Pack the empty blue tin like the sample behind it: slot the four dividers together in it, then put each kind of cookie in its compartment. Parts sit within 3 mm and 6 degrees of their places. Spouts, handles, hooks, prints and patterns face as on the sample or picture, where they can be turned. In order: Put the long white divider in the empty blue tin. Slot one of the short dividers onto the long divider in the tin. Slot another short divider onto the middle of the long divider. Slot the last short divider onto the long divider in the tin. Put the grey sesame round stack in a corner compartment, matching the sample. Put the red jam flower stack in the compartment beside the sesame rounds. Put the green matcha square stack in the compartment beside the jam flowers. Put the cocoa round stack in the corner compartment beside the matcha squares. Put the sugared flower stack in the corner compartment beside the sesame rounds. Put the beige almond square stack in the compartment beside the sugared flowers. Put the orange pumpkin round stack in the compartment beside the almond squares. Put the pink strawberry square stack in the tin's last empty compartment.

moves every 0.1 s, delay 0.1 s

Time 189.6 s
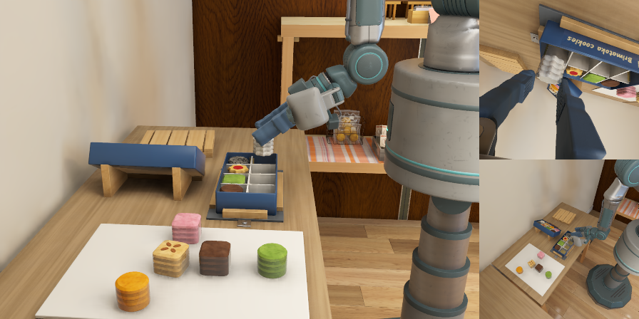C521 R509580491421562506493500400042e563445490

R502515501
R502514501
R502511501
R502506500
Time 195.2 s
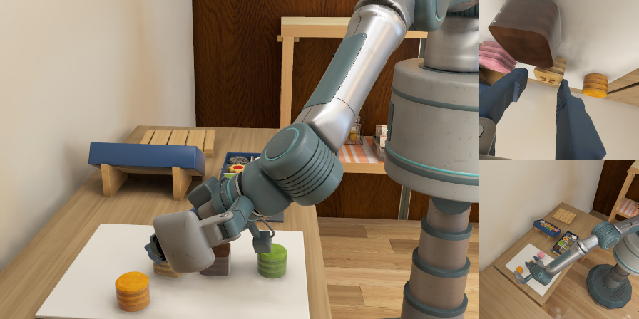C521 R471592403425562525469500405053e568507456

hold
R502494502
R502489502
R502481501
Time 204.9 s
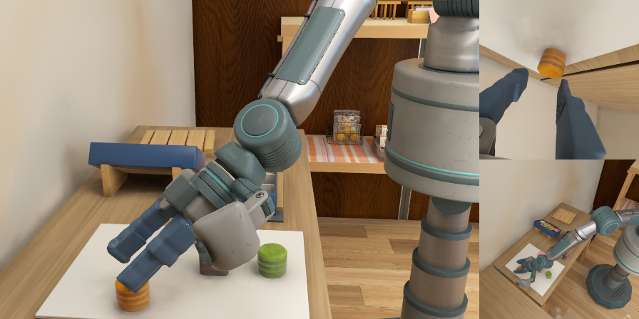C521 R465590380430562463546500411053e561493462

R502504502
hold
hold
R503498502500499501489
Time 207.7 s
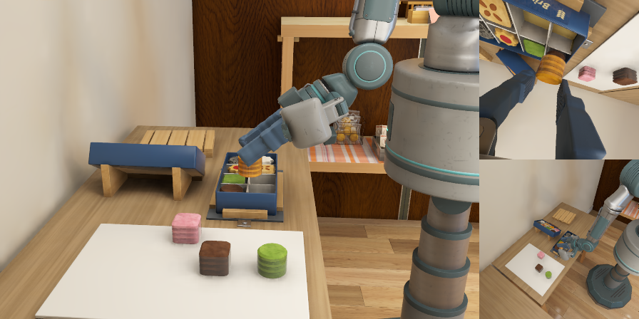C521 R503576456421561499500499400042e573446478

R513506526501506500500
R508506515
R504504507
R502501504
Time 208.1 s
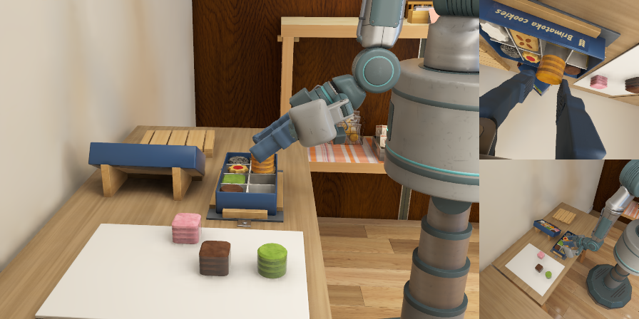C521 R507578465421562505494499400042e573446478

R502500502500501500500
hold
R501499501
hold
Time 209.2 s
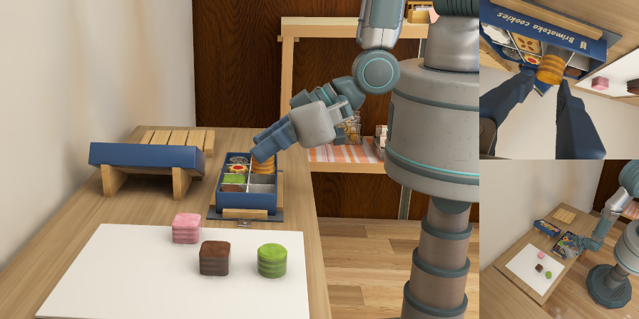C521 R507579465421562505493500400042e572447478

hold
R501502500500500501500
R501506499500499502500
R501510499
R501511500
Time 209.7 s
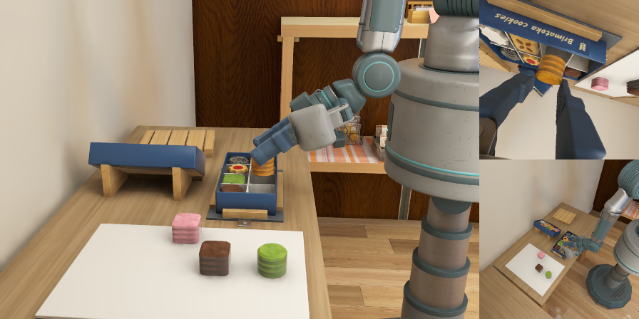C521 R507580465421561505493500400042e572448477

R501512500
R501512500
R502511500
R502508501
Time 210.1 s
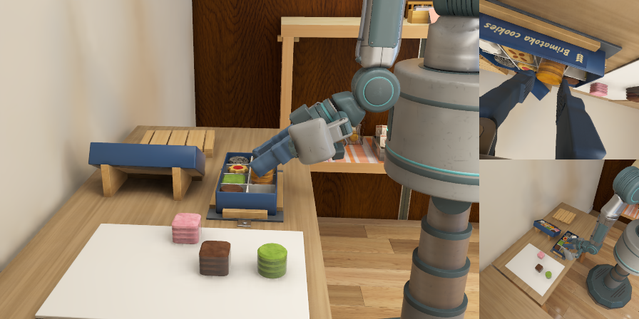C521 R507586465420560505494500400042e569454474

R502504501
hold
hold
R501498500500500500507
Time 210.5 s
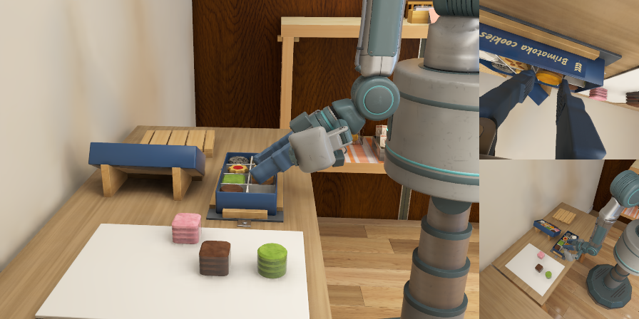C521 R507589465420560505494500400042e568456473

hold
hold
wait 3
R501494500
R500488498
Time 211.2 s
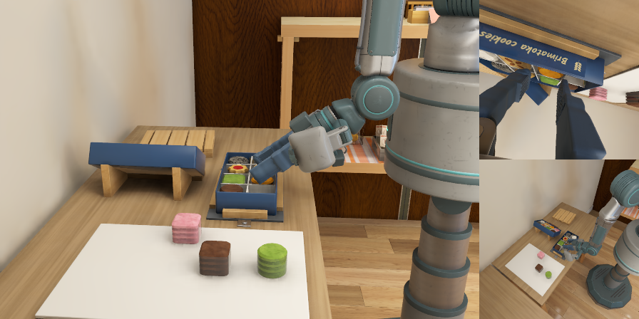C521 R507589465420560505494500400049e569456473

R496481493
R491478486
R484480478
R480485472500500500504
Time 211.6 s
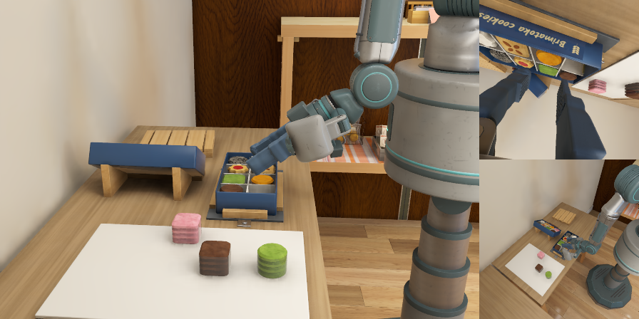C521 R505582461420560505494500400049e571451475

R476491466500499499500
R473495462
R472497460
R472499459
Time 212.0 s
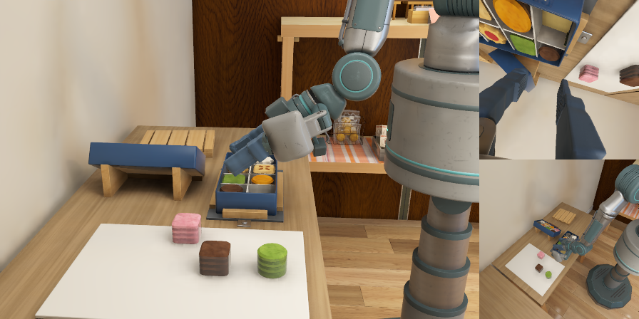C521 R494578448421561505494500400053e571452474

R472501460500499499500
R473503463
R477506468
R482509474499499500500
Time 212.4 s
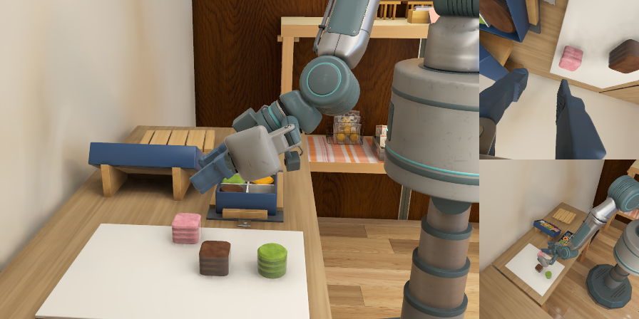C521 R482579431422563505494501400053e568461470

R489509484
R495507493
R499504499
hold
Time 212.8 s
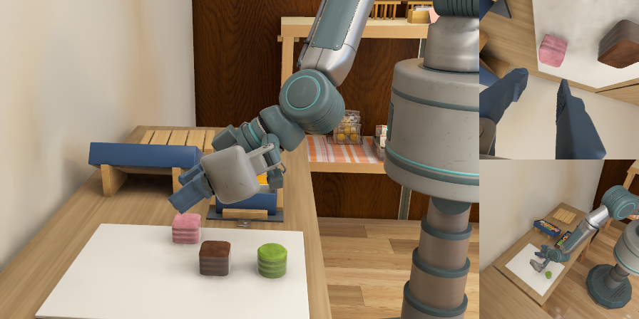C521 R476583423422563504495500400053e565469467

R501499501
hold
hold
R501504502
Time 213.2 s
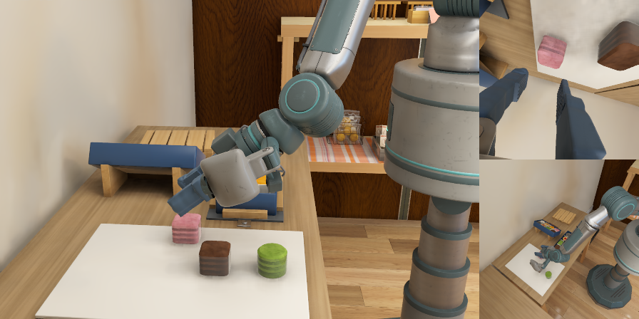C521 R476584423422563504495500400053e565470467

R502509504500501500500
R501512504
R501513503500501500500
R502512504
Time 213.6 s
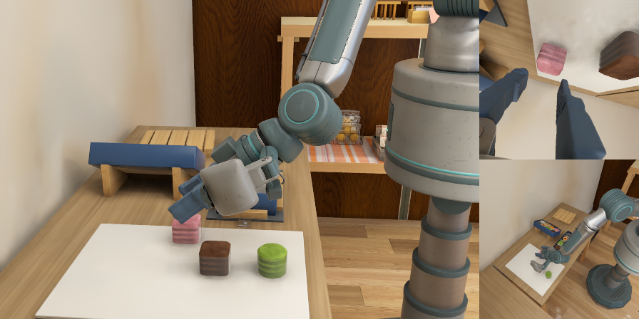C521 R476588424422563504494500400053e564472466

R502509503
R502504502
hold
hold
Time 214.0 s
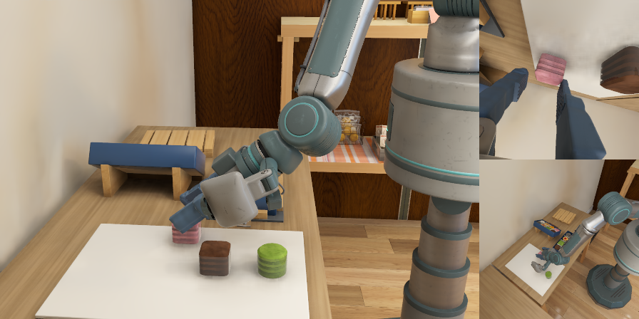C521 R476592424422563505494500400053e563476465

R501498501500500500489
hold
hold
hold
hold
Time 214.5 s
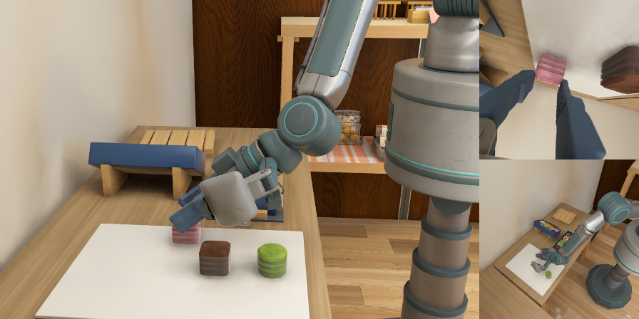C521 R476592424422563505494500400043e563476465

R501493500
R502486501
R505475503
R509469507
R516468515
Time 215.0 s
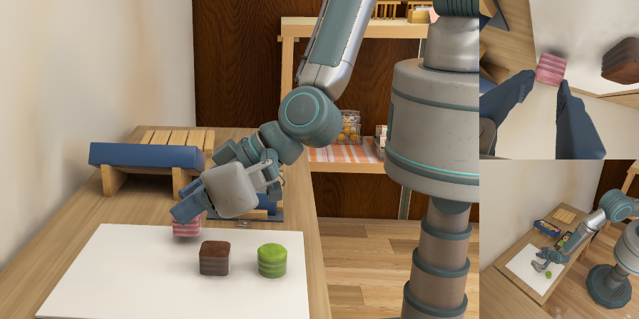C521 R476587425423563505494500400043e565471466

R524473523
R532482530
R537490534
R539496536
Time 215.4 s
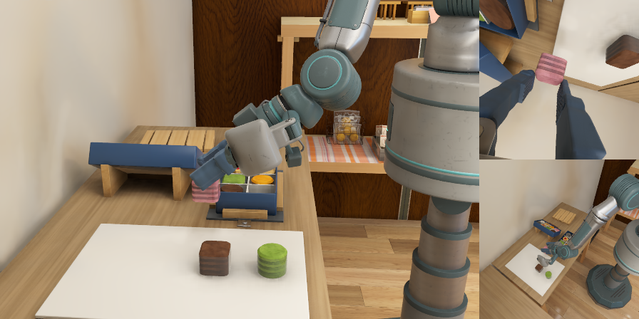C521 R486577433422563504494500400043e570457471

R538499535500501500500
R534502531
R529504526
R519506517
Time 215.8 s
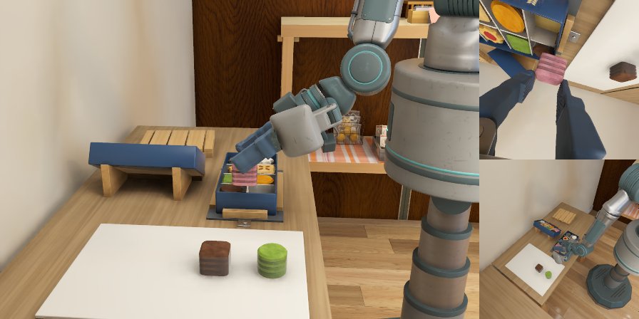C521 R501576447422563504494499400043e575448474

R511506510
hold
R503500502
R502499501
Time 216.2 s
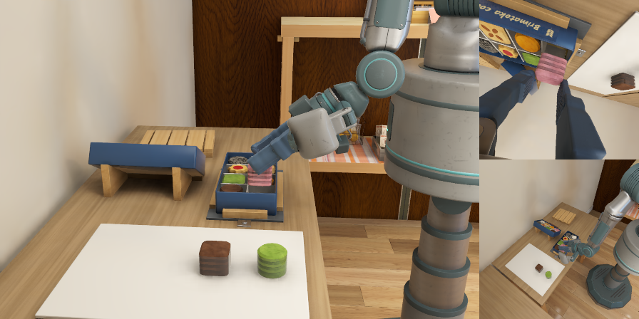C521 R506579452422563505493499400043e576448473

hold
hold
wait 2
R502503501
R502508502500500501500
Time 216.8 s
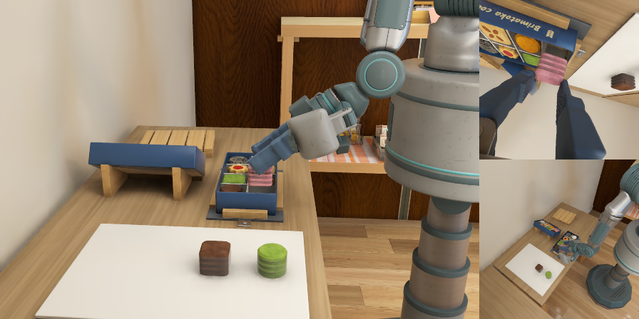C521 R506579452422563505493500400043e576448473

R502513501
R502515500
R502513500
R502510501
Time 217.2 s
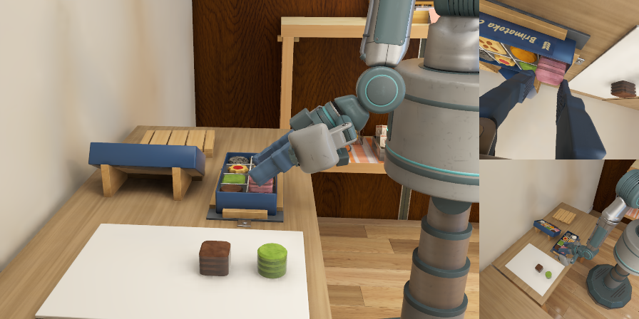C521 R507585452422562505493500400043e574453471

R501505501
R501501501
hold
hold
R502499501500500500507
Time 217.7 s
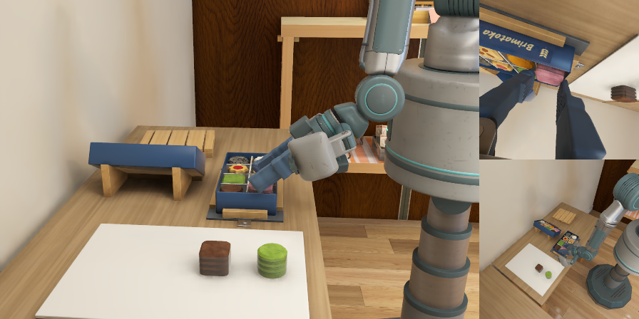C521 R507587452422562505493500400043e573456469

hold
hold
R501498500
hold
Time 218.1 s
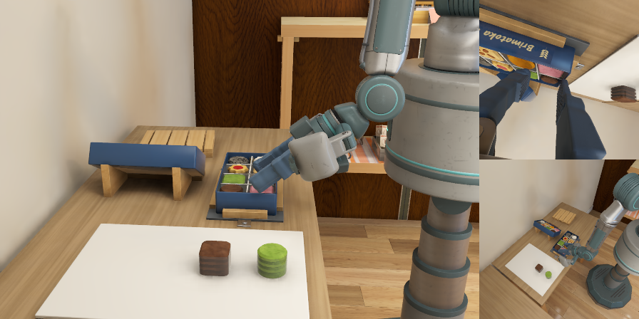C521 R507588452422562505493500400050e573456469

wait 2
R501494501
R501488502
R501479507499500499500
R500472513500500497540
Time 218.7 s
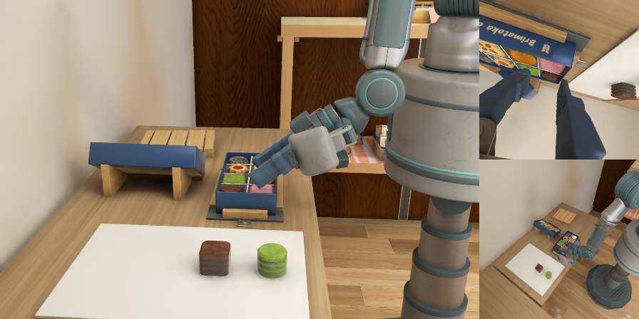C521 R507585452422563505493500400050e573454470

R499469521500500496500
R499472527500500495500
R499476530500500494500
R499480528500500494500
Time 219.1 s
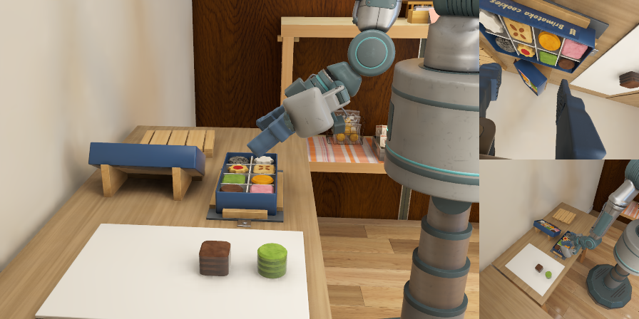C521 R506573462426567504494500400090e575441481

R500487521500500496500
R501492513500500497500
R501496507
hold
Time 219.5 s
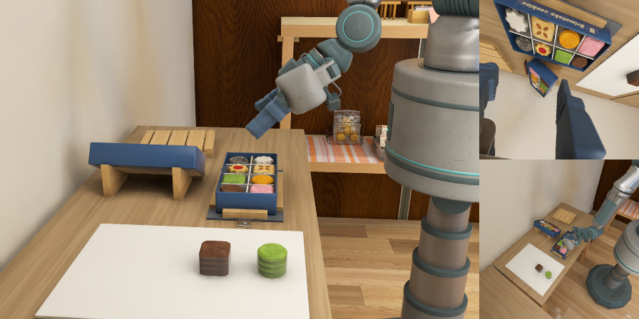C521 R506568469431572504494500400090e576434490

hold
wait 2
R498503501500501500460
R494509501500501501460
R487518501500500502460
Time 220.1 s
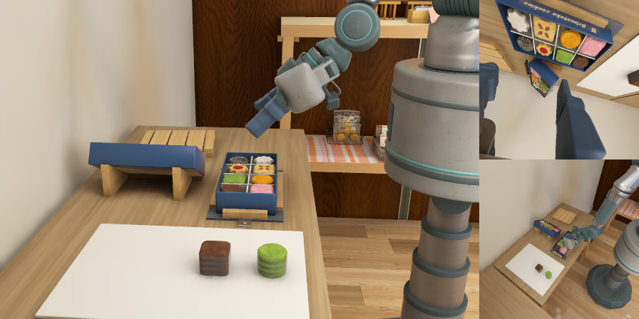C521 R505569470431572504493500400090e575434491

R482525501500500502460
R481526501500500502460
R485522500500500502460
R491516501
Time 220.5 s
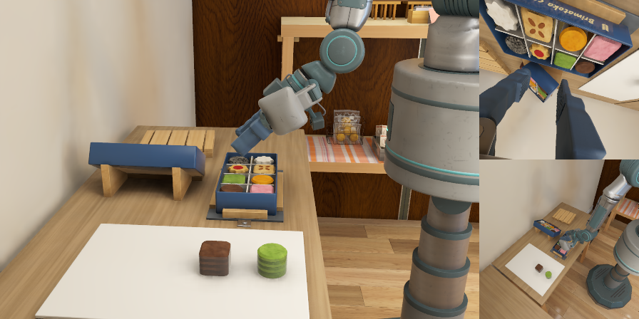C521 R498579470429570505493500400044e567443487

R495512501
R498511501
R498511500
R499511500
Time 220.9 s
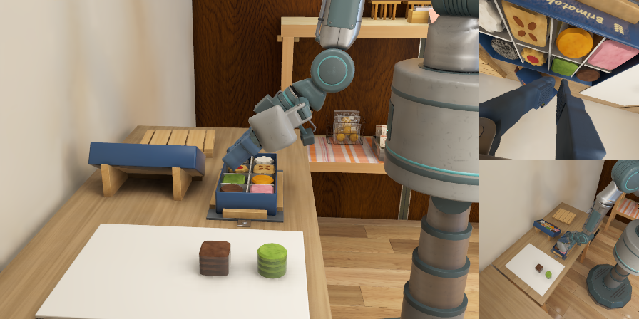C521 R495585470428570505493500400009e562449485

R500508500
R502504501
hold
R502500502
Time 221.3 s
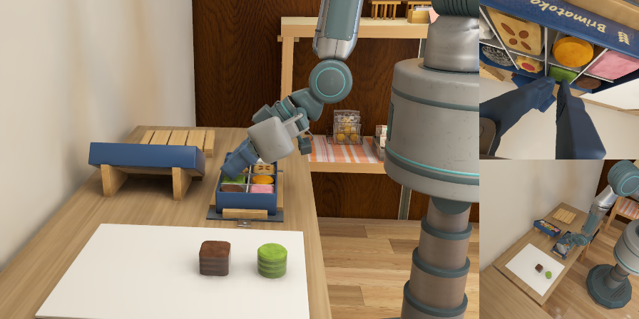C521 R494589470428569505493500400009e561453484

R502500502
R503500503
R503499504
R503495503
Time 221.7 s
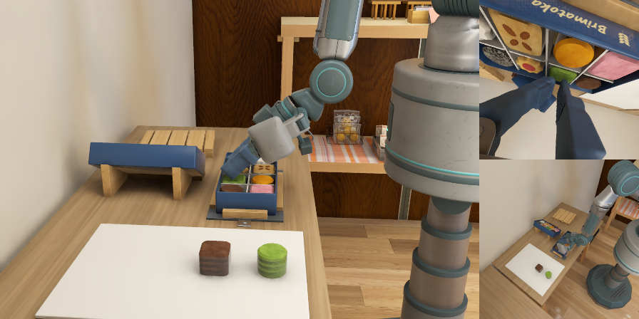C521 R494589470428569505493500400009e560453484

R502490502
R502487501
R502487501
R501491500
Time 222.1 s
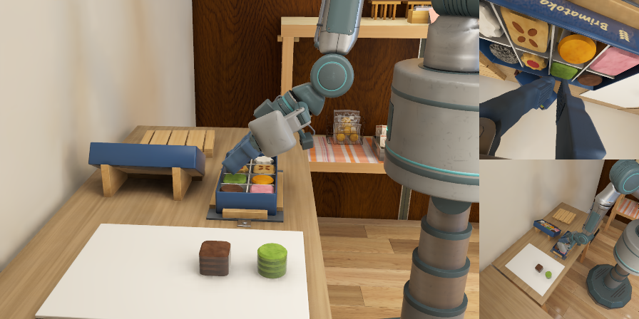C521 R495586471428570505493500400009e562450485

hold
hold
hold
R505498504
R511498509
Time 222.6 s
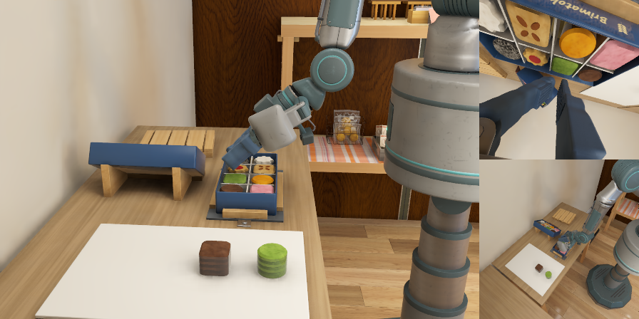C521 R495584471428570505493500400009e562449486

R519498516
R526498522
R529498525
R527499524500501500500
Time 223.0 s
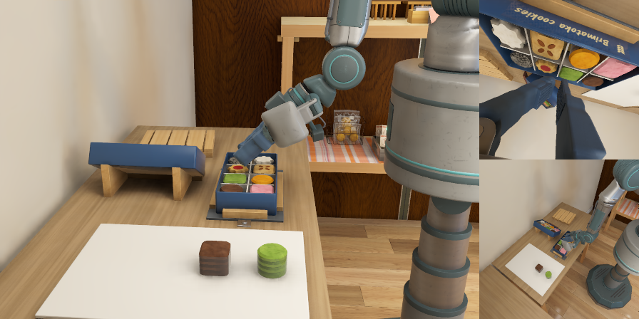C521 R502584477428569505493500400009e564446487

R521500518
R514502512
R509506508
R507509506
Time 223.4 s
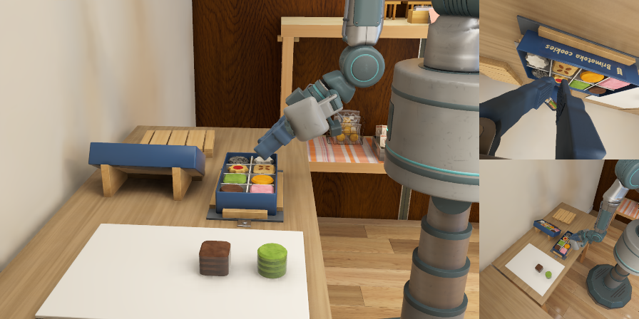C521 R511585484428569505493499400009e564446487

R504510503
R503508501
R501504501
hold
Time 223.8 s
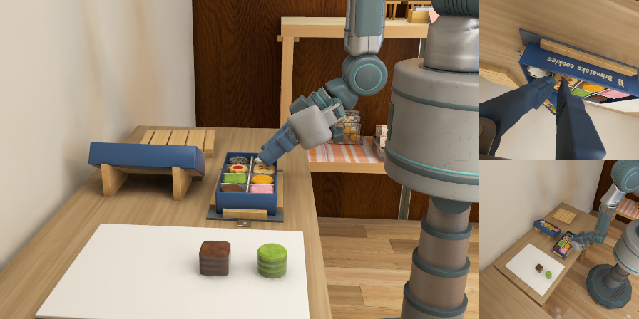C521 R512589486428569505492500400009e562449485

R500500500
R499499500
R499495500
R500490500
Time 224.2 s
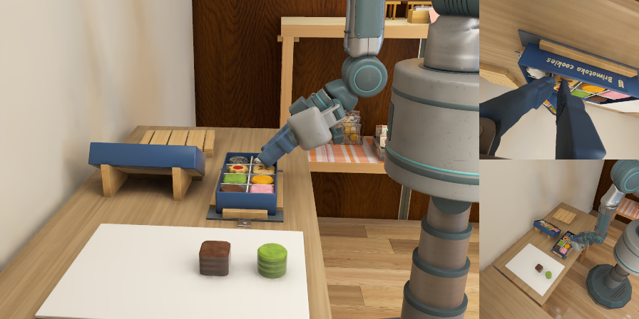C521 R512589486428569505492500400009e562450485

R501487500
R501487500
R501492501
hold
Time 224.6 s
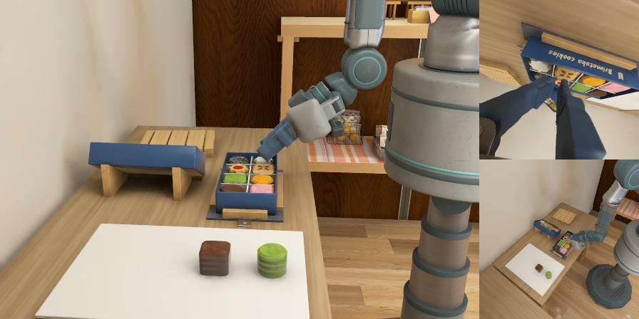C521 R511586485428569505492500400009e564446487

hold
R501498500
R501498500
R497498500
R491498500
